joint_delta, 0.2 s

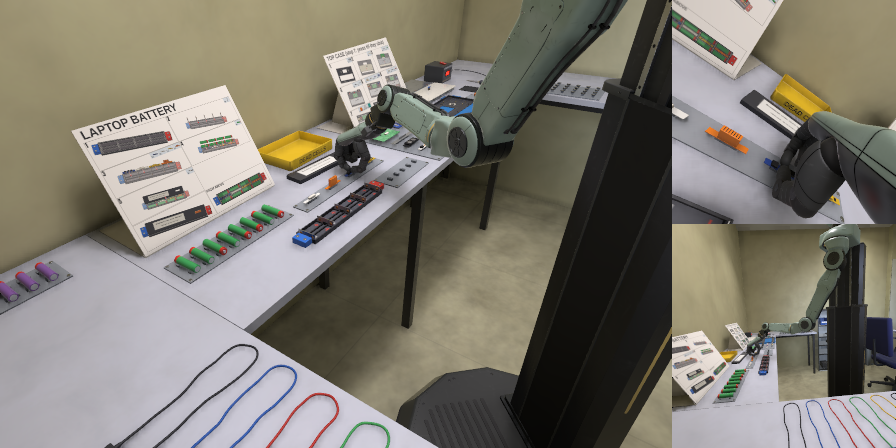R joints 78 21 72 18 -60 -31, 287 -597 775, 1 0 -100, 63 -78 1, 0, tips 22 44 130, 25 66 132, 8 52 90, -13 49 80. Torso joints 673. Base. Camera 509 555 1334, -13 -84 -54, -99 16 -2

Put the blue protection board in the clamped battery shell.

R500501497500501499500t500503497i500496497m500500497r500500498 B500500500
